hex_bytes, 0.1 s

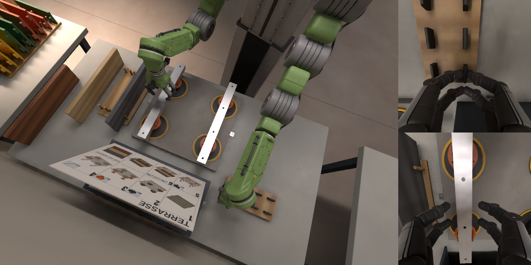R -123 740 448, 0 100 1, 93 0 -38, 52, tips 19 -34 146, 18 34 147, -18 34 146, -18 -34 146. L 164 850 15, 0 100 0, -39 0 -92, 2, tips 18 10 146, 18 -8 146, -18 -6 145, -18 4 145. Base. Camera 1691, 5 94 33, 100 -6 0

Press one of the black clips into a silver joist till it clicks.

8008008008008008009638008008008008008008008008008008008007E97E3710800800800FFF800800800800800800800800800800800800800800800
